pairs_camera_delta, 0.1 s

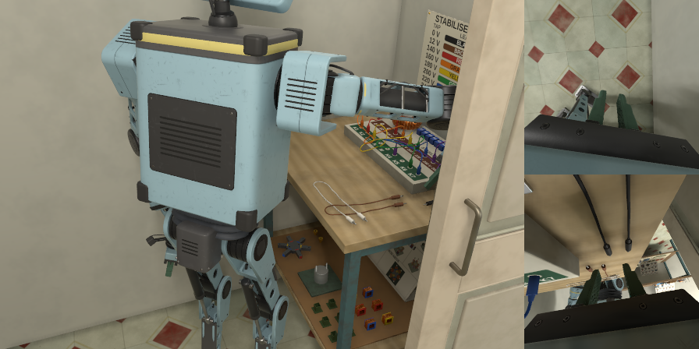R 514 44 1475, -65 75 12, 38 47 -80, 40. L -335 347 1775, -24 85 46, -3 -48 88, 20. Base. Camera 1682, -2 -86 -52

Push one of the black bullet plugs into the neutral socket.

R: position x=+1 y=+6 z=+3 grip=-22 | L: position x=+0 y=+0 z=+0 | base forward=+0 left=+0 turn_left=+0.0
